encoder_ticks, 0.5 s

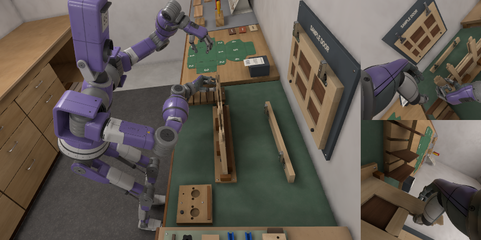R joints 91 5 -85 97 -11 -51 -7, 567 205 183, 98 3 -20, -3 100 0, 37, tips 15 19 124, 24 71 125, 7 71 125, -10 43 55. L joints 110 54 -40 111 71 -103 28, 512 245 366, 5 10 -99, -97 25 -3, 40, tips 15 -19 125, 24 -74 125, 6 -74 125, -10 -40 66. Torso joints 390. Base. Camera 592 -816 908, -18 72 -67, 98 7 -19
3088,2110,1081,3149,1921,1465,1964,37,15,19,124,24,71,125,7,71,125,-10,43,55,3305,2663,1593,3315,2861,871,2366,40,15,-19,125,24,-74,125,6,-74,125,-10,-40,66,390,0,0,2048

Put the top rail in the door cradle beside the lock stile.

3091,2109,1082,3152,1924,1462,1962,41,15,16,125,23,73,125,7,73,125,-10,42,56,3279,2752,1532,3391,2869,875,2448,29,15,-24,124,24,-71,126,6,-69,125,-10,-40,66,388,0,0,2048
